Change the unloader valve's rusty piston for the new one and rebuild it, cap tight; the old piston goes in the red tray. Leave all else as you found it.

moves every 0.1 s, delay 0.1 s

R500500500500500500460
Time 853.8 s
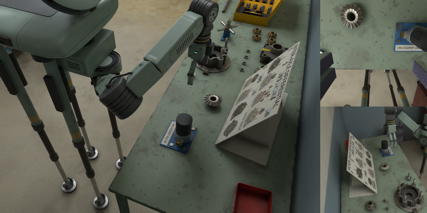C546 R541664446500600500460500408120e480639390

R499501498500508500500
R498502494500520500500
R497504490500534500500e483493499
R496505487500544500500e484498497
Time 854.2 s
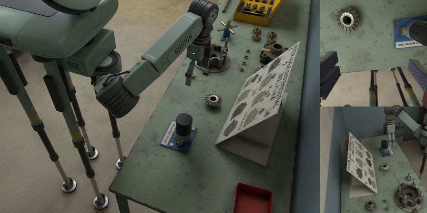C546 R540665445500600500444500417105e477638390

R496506485500551500500e486503494
R495505485500553500500e486503494
R495505485500554500500e485502495
R495506485500555500500e486503495
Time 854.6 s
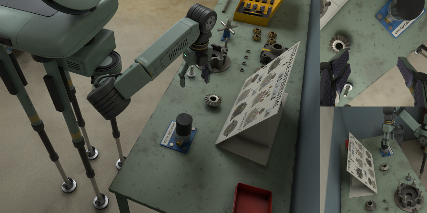C546 R538667439500600500403500474080e471638389

R495506484500555500500e486503495
R495506484500555500500e485502496
R495506485500554500500e486503496
R496506485500554500500e487503497
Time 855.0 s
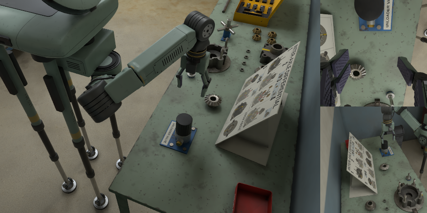C546 R536669432500600500412500548080e465639387

R496506484500555500500e484499499
R495506484500555500500e485501498
R495505485500554500500e488504496
R496506485500554500500e487502498
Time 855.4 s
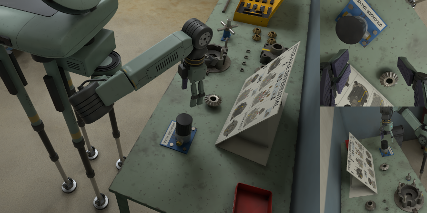C546 R534672426500600500472500596080e459639386

R496506485500554500500e488503498
R495506485500556500500e491509495
R495505484500555500500e490506496
R495505485500554500500e489503498
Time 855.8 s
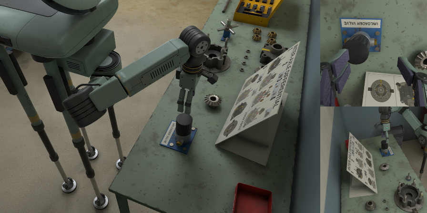C546 R532674420500600500547500588080e455642385

R495505486500553500500e491506497
R495506486500551500500e491506497
R497505487500542500500e494507496
R497503491499532500500e495503499
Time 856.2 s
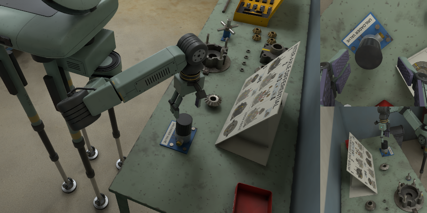C546 R530677414500600500594500535080e450644383

R498502495500520500500
R499501498500509500500
hold
hold
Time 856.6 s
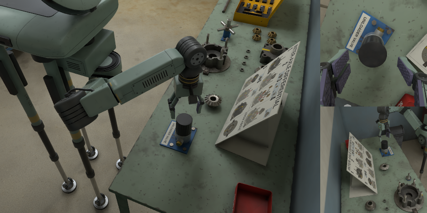C546 R529677412500600500599500511080e448644383

R500507500500510500500e499502499
R500515499500522500500e500508495
R500524499500535500500e495505497
R500529499500543500500e494505498
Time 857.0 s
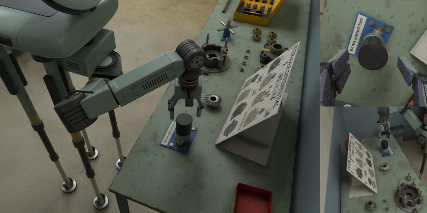C546 R529681412500600500600500491080e448646383

R499531499500546500500e493505498
R499528499500542500500e493503499
R500522499500533500500e496504498
R500515500500524500464e499510495
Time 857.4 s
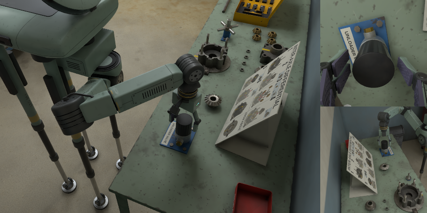C546 R529693411500600500576500435080e446647382

R500508500500513500500e501510495
Re500504498
hold
hold
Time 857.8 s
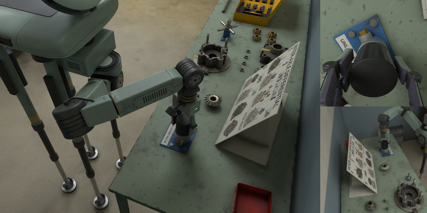C546 R529696411500600500565500424062e446650381

hold
hold
hold
hold
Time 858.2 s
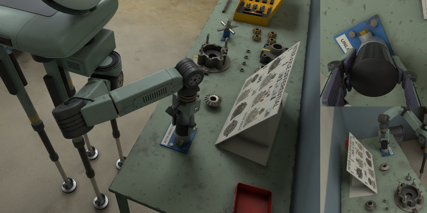C546 R529696411500600500565500424056e446650381

hold
R500500500500492500500
R500500500500483500500
R500500500500472500500
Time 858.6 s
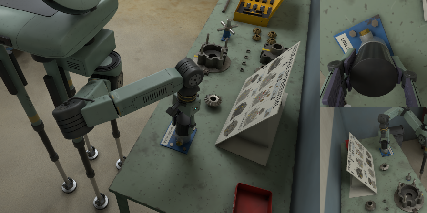C546 R529696411500600500569500428056e446650381

R500500500500463500500
R500500500500452500500
R500499500500446500500e506513495
R500499500500442500500e502505498
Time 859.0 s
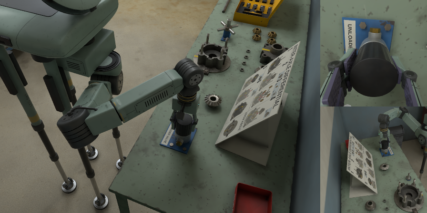C546 R529696411500600500597500476056e448657378

R500499500500441500500e500500500
R501499499500441500500e500498501
R501499500500441500500e500497501
R501499500500441500500e502502499
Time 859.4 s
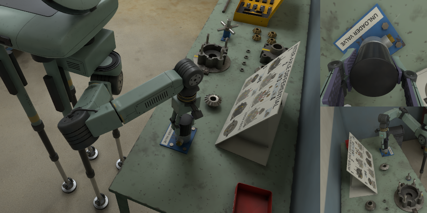C546 R529696411500600500584500555056e449658377

R501499500500440500500e501500500
R501499500499441500500e503501500
R501499500499440500500e501500500
R501499500499441500500e501495502
